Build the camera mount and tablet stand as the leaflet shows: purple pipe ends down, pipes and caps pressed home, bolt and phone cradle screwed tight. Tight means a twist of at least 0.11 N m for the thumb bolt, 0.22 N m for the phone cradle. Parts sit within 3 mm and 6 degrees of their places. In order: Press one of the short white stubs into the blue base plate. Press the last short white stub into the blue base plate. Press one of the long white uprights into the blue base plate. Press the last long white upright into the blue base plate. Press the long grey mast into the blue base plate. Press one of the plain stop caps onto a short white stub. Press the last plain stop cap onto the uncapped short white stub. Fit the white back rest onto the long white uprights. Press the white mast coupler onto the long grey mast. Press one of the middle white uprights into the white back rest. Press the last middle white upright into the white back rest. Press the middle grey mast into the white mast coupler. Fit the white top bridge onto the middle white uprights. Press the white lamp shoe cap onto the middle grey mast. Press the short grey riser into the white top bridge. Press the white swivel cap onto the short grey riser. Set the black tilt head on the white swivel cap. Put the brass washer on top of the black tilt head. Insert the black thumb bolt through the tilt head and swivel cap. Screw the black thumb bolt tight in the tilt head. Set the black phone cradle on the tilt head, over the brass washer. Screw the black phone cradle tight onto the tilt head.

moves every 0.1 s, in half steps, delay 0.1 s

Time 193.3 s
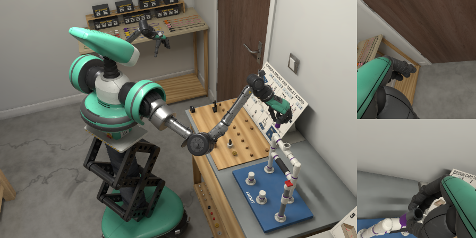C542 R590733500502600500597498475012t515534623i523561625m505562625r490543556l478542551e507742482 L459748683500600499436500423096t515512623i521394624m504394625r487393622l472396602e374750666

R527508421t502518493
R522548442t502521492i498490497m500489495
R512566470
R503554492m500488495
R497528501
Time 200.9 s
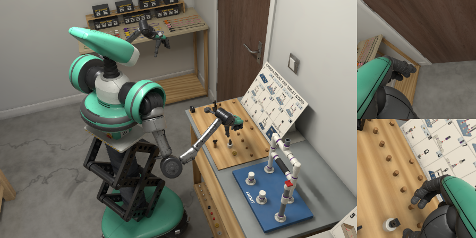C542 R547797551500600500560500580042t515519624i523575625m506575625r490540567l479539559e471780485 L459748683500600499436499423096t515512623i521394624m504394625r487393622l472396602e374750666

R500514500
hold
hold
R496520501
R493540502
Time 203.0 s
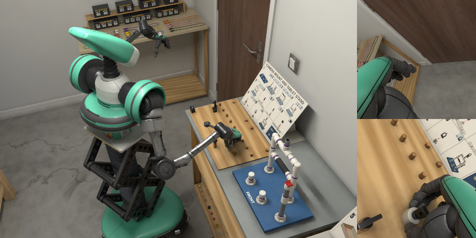C542 R546818551500600500561500580022t515529624i524566625m506566625r490540565l479539559e464783487 L459748683500600499436499423096t515512623i521394624m504394625r487393622l472396602e374750666

R500482500t503531487i498485495m499485494r500500497l501501497
R500450500t503529488m500485494r500500497l501501498
R498416499t502525490i498487496m500486495l501501498
R500394500t502522492i498488497m500488496r500500497l500500498
R504386493500504500500t501519493i498490497m500490496l500500498
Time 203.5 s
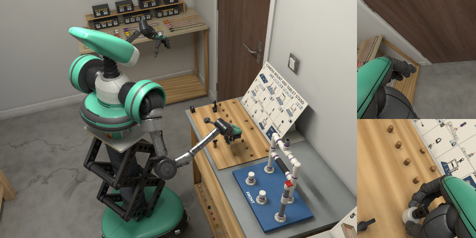C542 R546806551500600500561500580019t515531623i524565625m506565625r490540561l479540555e468781485 L459748683500600499436499423096t515512623i521394624m504394625r487393622l472396602e374750666

R513386481500514500500t501515495i498492498m500491497r500501497l500500498
R526394462500526500500t500512496i498493498m500492497l500501498
R540406446500538500500t500511497i499494498m500493497r500501498
R548418434500546500500t500510497r499501498l500501499
R553424427500552500500t500511497m500494498l500501499
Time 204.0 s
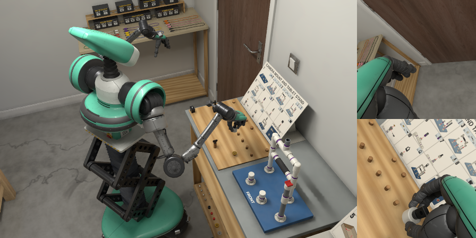C542 R553779542501600501576499565020t515530624i524565625m506565625r490541557l478541552e479777484 L459748683500600499436499423096t515512623i521394624m504394625r487393622l472396602e374750666

R554428423498554499500t501514496m500493498r500501499
R554428423499554497500t501517495i498493498m500492497r500502499
R553428425499554497500
R553426425501554498500t501517495i499492498m500491497
R556426424501554498500
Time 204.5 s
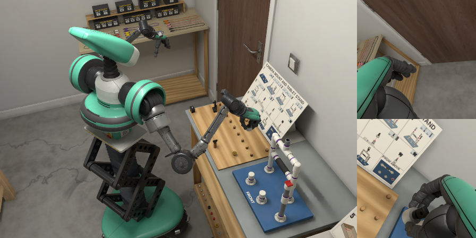C542 R565763525502600500596498527020t515530624i523565625m506565625r490543556l478542551e488770484 L459748683500600499436499423096t515512623i521394624m504394625r487393622l472396602e374750666

R556428424499554497500
R556428424498554499500
R554426423498554499500t500515496
R554426423499552497500t500514496i498493498m500492497
R556428424499552497500
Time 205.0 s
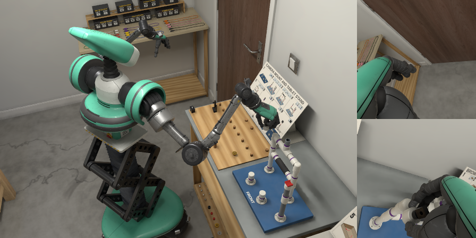C542 R579744505502600500598498480020t515530624i524565625m506565625r490543556l478542551e501755483 L459748683500600499436500423096t515512623i521394624m504394625r488393622l472396602e374750666

R558436423499554497500t500513496m500493497
R559450421499558497500i499494498
R548484434497548497500i499494499
R529528459496530499500
R515546482e493516496
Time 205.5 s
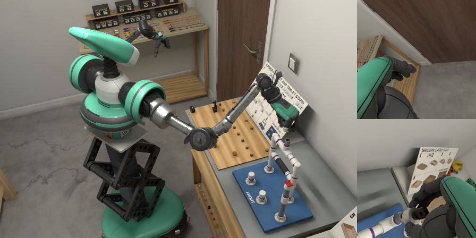C542 R593730486503600499578497438020t515530624i524565625m506565625r490543556l478542551e509736483 L459748683500600499436500423096t515512623i521394624m504394625r487393622l472396602e374750666

R504530493498504499500e492512493
hold
Rt500512497m500494498
R500500500i499495498
R500506500502494501500t500511497
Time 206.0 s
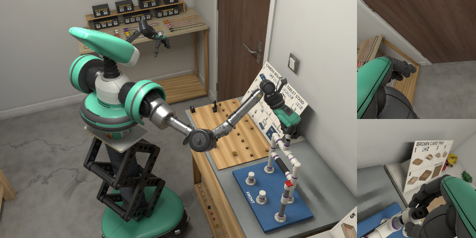C542 R595736484503600498574496433020t515530624i524565625m506565625r490543556l478542551e508738482 L459748683500600499436500423096t515512623i521394624m504394625r487393622l472396602e374750666

R501512498506486502500
R499516497506486502500t500512497
R499514497t501514496i499494498m500493497
R500510500i499494499
R500508500
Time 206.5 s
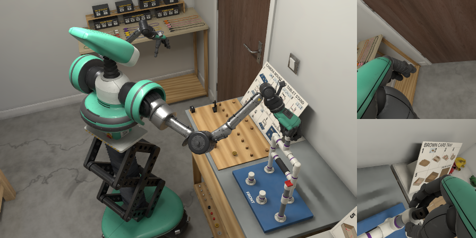C542 R595739483502600501579499439020t515530624i524565625m507565625r490543556l478542551e507741482 L459748683500600499436499423096t515512623i521394624m504394625r487393622l472396602e374750666

R500508500t501515495
R500508500i499493498
R500510500t500513496
R498512499
R498516499
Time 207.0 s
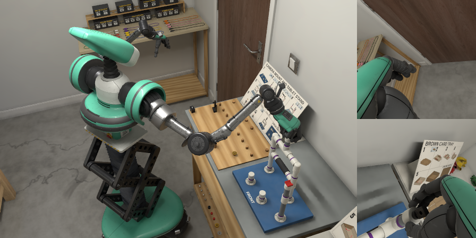C542 R595742484502600501579499439020t515530624i524565625m507565625r490543556l478542551e507743482 L459748683500600499436499423096t515512623i521394624m504394625r487393622l472396602e374750666

R500516500
R500512500t501514496
R500506500
hold
hold
